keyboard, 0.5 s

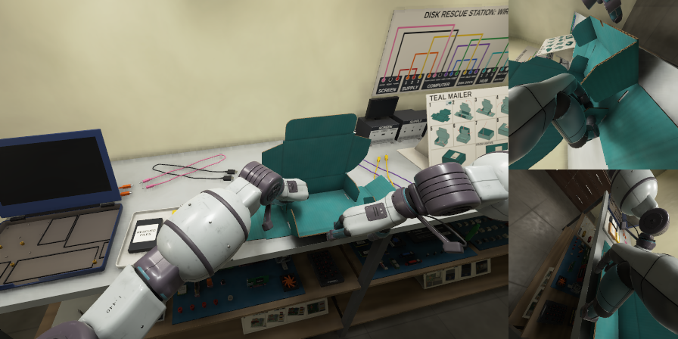R 246 527 425, 4 92 39, -100 4 1, 58, tips 22 4 153, 22 111 155, 8 54 93. L 87 555 598, -16 79 59, -96 0 -27, 0, tips 23 -43 133, 28 -62 134, 8 -57 78. Base. Camera 586, -1 58 81, 100 2 0

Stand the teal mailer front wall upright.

R> a11 r9 w42 k8 L> i2 j1
